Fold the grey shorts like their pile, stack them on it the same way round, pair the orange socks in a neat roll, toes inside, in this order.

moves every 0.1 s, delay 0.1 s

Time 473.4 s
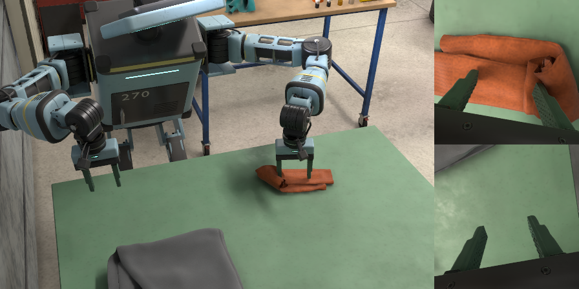C537 R431737522511599501402511485058e360701558 L562775576507600500400507505072e583707648

L495501501500498499493
L496501501500498499500
L496500500500498499492
L496500500500498500500
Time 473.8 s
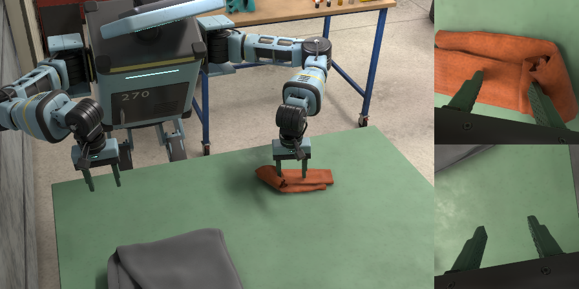C537 R431737522511599501402511485058e360701558 L560776576508600500400508502058e583707647

L496500501500498500494
L496501501500497500500
L496501501500497500493
L496501500500496501500
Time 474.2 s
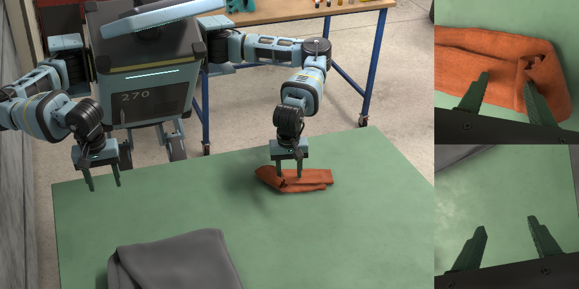C537 R431737522511599501402511485058e360701558 L558776577508600500400508498044e583707647

L497501500500495502494
L497501501500496503500
L496501501500496503493
L496501500500497503500
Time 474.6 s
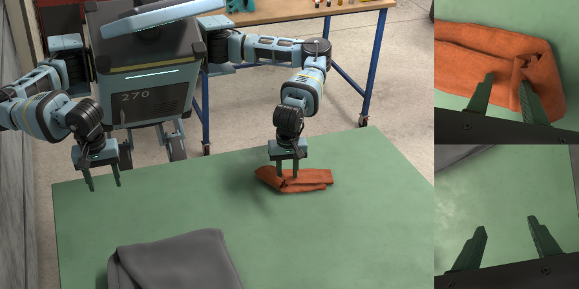C537 R431737522511599501402511485058e360701558 L557776577505600501400505492031e583707647

L497501500499498504495
L497501500499499505500
L497501500500500505495
L497501500500500506500
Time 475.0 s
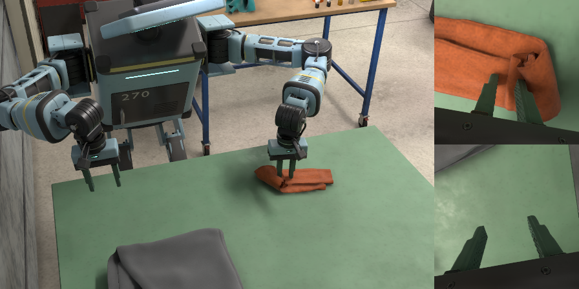C537 R431737522511599501402511485058e360701558 L555776577499600500401499489020e583708648

L497501500499500507495
L498501499499500507500
L498500499499500507500
L497500500499500506500
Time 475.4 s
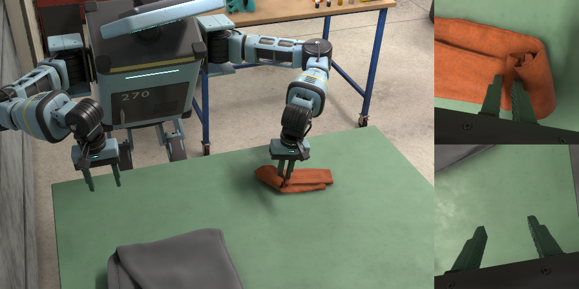C537 R431737522511599501402511485058e360701558 L554776577489599499401489489015e584709650

L497500500500500505495
L498500500500501504500
L499501500499500503497
L499501500500500503500
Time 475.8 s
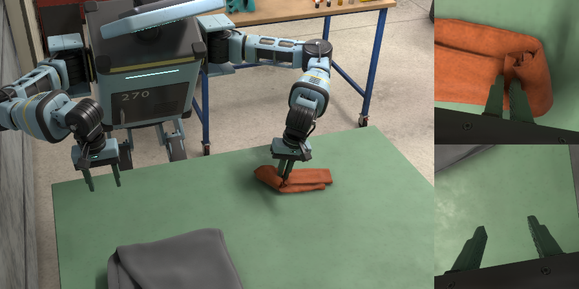C537 R431737522511599501402511485058e360701558 L553776577482598498402482490004e584710651

L499500500500500502500
L499500500
L499500500500500499497
L499500500500500498500
